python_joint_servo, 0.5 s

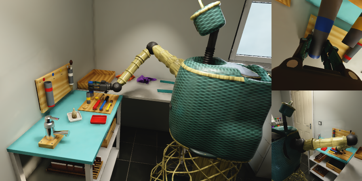R joints 120 61 24 114 -31 59 133, 823 -455 147, 100 -6 -3, 5 99 -10, 37. Torso joints 623. Base. Camera 380 899 731, 3 -91 -40, -100 -7 7
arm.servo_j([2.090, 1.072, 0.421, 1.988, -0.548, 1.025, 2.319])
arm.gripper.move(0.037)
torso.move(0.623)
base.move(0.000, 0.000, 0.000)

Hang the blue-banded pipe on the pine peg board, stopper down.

arm.servo_j([2.184, 0.751, 0.241, 1.967, -0.390, 1.160, 1.651])
arm.gripper.move(0.000)
base.move(0.000, 0.000, -0.001)
